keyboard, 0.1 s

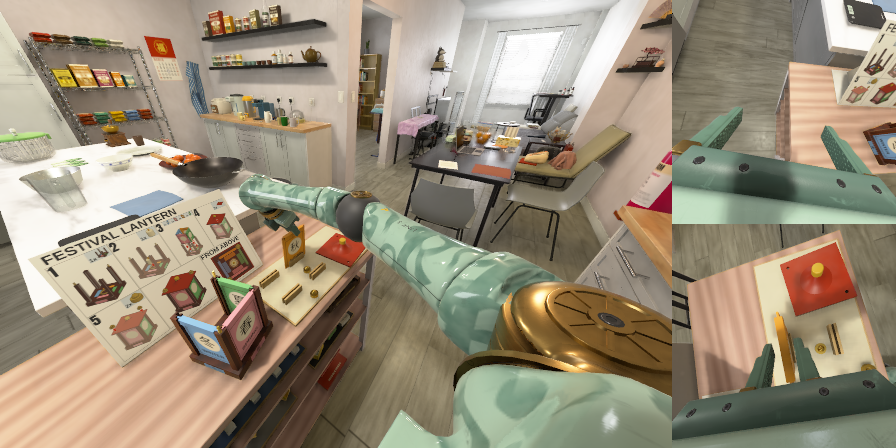R -144 418 610, 25 86 44, 81 6 -58, 28. L -539 279 -74, -47 74 48, 71 -1 71, 110. Base. Head -45 33. Camera 572, 0 54 84, 100 0 0

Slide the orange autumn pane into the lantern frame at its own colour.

R> f3
